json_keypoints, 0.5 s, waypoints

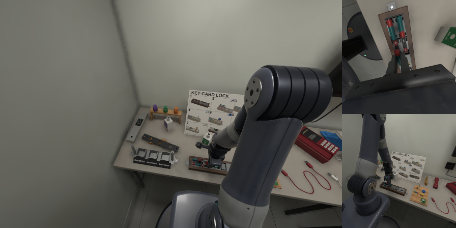R 332 8 73, 0 0 -100, 100 6 0, 12. Base. Camera 19 167 768, 67 12 -73, 17 -98 0
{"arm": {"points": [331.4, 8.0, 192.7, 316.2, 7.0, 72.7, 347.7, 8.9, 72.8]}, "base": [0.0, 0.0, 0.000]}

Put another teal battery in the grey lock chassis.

{"arm": {"points": [329.6, 23.6, 183.1, 319.8, 23.9, 63.0, 339.8, 24.2, 63.1]}, "base": [0.1, 0.1, 0.000]}
